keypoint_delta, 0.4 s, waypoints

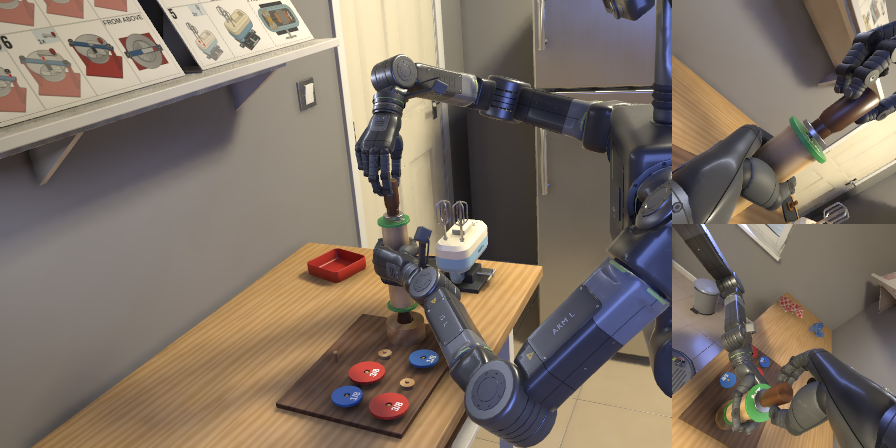R 56 401 1253, 1 100 0, -47 1 -88, 34, tips 15 23 124, 24 71 125, 7 71 125, -10 41 65, -22 40 59. L 67 535 1287, 31 0 95, 95 0 -31, 5, tips 16 -31 122, 21 -57 123, 4 -47 121, -12 -52 120, -28 -86 109. Base. Camera 751, -4 35 94, 99 12 0

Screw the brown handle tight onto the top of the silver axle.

R499499499470501502530500499t500500500i500499500m500499500r500499501l500500500 L499502499495500502505500499t500475491i499511497m501502498r500504498l500501500 B500500500
